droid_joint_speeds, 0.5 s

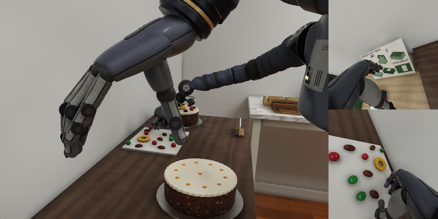R joints 39 65 -54 77 83 -37 -31, 572 -460 34, 8 -15 -99, 87 50 -1, 20, tips 17 23 107, 17 71 108, 6 43 74, -9 40 66, -21 40 60. L joints 66 86 -47 123 70 -85 53, 457 405 330, 0 0 -100, -95 -31 0, 96, tips 15 12 123, 21 -106 124, 4 -106 125, -13 -107 122, -28 -104 102. Torso joints 792. Base. Camera 371 680 440, 16 -95 -26, -98 -17 1

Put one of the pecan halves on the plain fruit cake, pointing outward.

[0.03, -0.10, 0.09, -0.28, 0.41, -0.24, -0.32, 0.80, 0.000, 0.000, 0.000, 0.000, 0.000, 0.000, 0.000, 0.000, 0.000, 0.000, 0.000, 0.000, 0.000, 0.000, 0.000, 0.00, 0.00, 0.00, 0.00, 0.00, 0.00, 0.00, 0.00, 0.000, 0.000, 0.000, 0.000, 0.000, 0.000, 0.000, 0.000, 0.000, 0.000, 0.000, 0.000, 0.000, 0.000, 0.000, 0.000, 0.000, 0.000, 0.000]
